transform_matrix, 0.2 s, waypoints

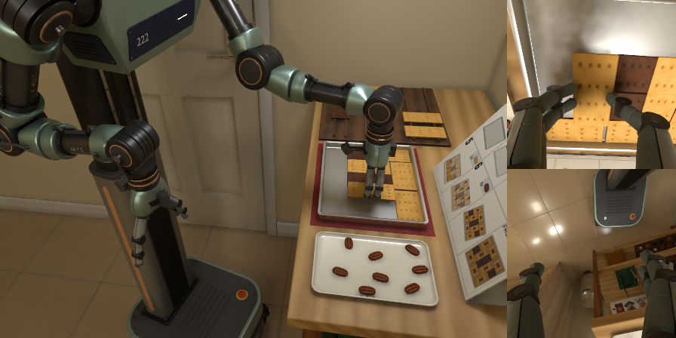R 203 -241 98, 0 0 -100, 0 100 0, 126, tips 0 -75 146, 12 74 147, -12 74 147. L 566 142 43, 0 0 -100, -27 96 0, 39, tips 0 28 145, 12 -28 146, -12 -28 146. Base. Camera 673 -659 728, -38 68 -62, 90 44 -6
right matrix: -1.000 0.000 0.000 0.203 0.000 1.000 -0.001 -0.241 0.000 -0.001 -1.000 0.098; gripper: 0.126; thumb: 0.000 -0.075 0.146; index: 0.012 0.074 0.147; middle: -0.012 0.074 0.147
left matrix: -0.963 -0.268 0.000 0.566 -0.268 0.963 0.002 0.142 -0.001 0.002 -1.000 0.043; gripper: 0.039; thumb: 0.000 0.028 0.145; index: 0.012 -0.028 0.146; middle: -0.012 -0.028 0.146
base: 0.000 0.000 0.000

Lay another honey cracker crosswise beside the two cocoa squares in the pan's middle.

right matrix: -1.000 0.000 0.000 0.203 0.000 1.000 -0.002 -0.241 0.000 -0.002 -1.000 0.098
left matrix: -0.963 -0.268 0.001 0.566 -0.268 0.963 0.000 0.141 -0.001 0.000 -1.000 0.034; gripper: 0.024; thumb: 0.000 0.023 0.144; index: 0.012 -0.024 0.146; middle: -0.012 -0.024 0.146
